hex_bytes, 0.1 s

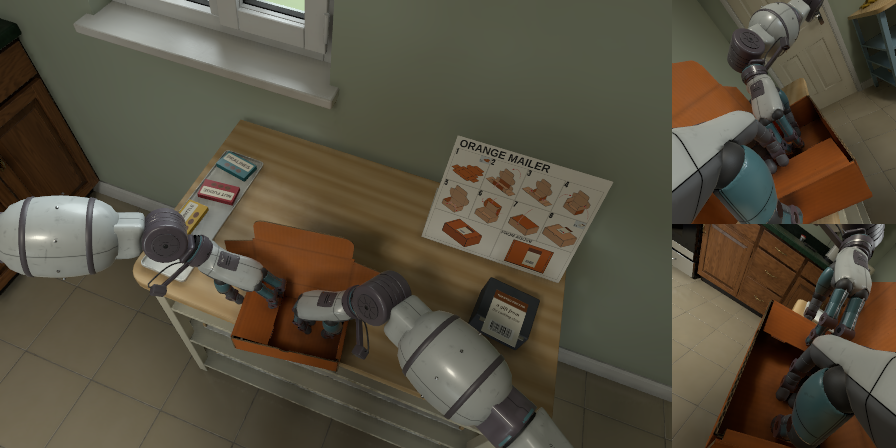R 14 980 385, 0 100 0, -92 0 39, 20, tips 21 38 153, 29 78 155, 6 78 155. L -126 932 434, 20 98 -1, -97 20 10, 57, tips 21 -20 153, 30 -97 155, 6 -97 154. Base. Camera 1823, 5 82 57, 100 -6 0

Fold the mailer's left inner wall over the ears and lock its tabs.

800800800800800800D1B8027F37F38008008008008008008008008008008008008688008008008008008007F28037FE800800800
